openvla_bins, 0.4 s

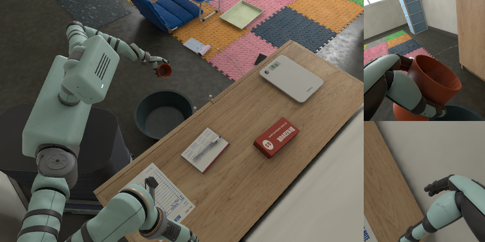R -8 290 634, 0 53 85, 91 36 -22, 81, tips 13 -10 103, 18 89 104, 3 90 105. L -106 -280 1432, 37 74 56, -78 57 -25, 65, tips 13 -1 105, 17 -79 105, 3 -78 105. Camera 1626, 0 -53 -85

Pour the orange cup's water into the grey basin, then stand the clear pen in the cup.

128 128 128 128 128 128 255 128 128 128 128 128 128 128 128 128 170 134 61 72 161 114 159 128 128 128 128 128 128 128 128 128
